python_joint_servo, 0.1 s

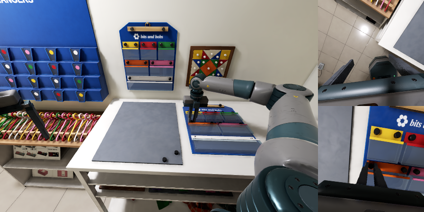R joints 92 79 -95 99 -90 87 57, 513 -572 830, 0 0 -100, -60 -80 0, 18. L joints 108 33 -90 96 106 -98 64, 608 156 1018, 0 0 -100, 0 -100 0, 128. Torso joints 595. Base. Head -35 33. Camera 128 -53 1341, 69 -48 -55, -57 -82 0
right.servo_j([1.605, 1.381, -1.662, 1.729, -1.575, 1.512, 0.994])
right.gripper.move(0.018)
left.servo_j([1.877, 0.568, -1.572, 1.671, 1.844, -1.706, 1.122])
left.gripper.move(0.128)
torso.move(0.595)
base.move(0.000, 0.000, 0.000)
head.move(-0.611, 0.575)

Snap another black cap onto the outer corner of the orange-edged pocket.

right.servo_j([1.591, 1.379, -1.666, 1.725, -1.580, 1.494, 0.993])
right.gripper.move(0.000)
left.servo_j([1.877, 0.567, -1.572, 1.669, 1.844, -1.706, 1.121])
head.move(-0.609, 0.576)
